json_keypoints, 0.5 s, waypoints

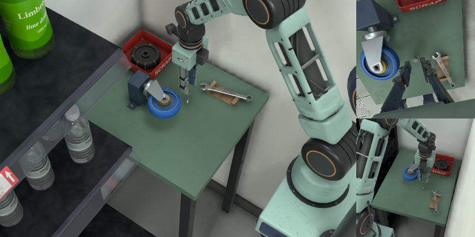R 487 -133 97, 0 0 -100, 0 -100 0, 28. Camera 5 673 1287, 30 -47 -83, -83 -56 2
{"arm": {"points": [487.5, -132.0, 216.6, 487.1, -108.6, 96.5, 487.2, -156.6, 96.7]}}

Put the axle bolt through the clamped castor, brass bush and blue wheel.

{"arm": {"points": [487.8, -131.8, 193.6, 487.5, -108.5, 73.5, 487.6, -156.5, 73.8]}}
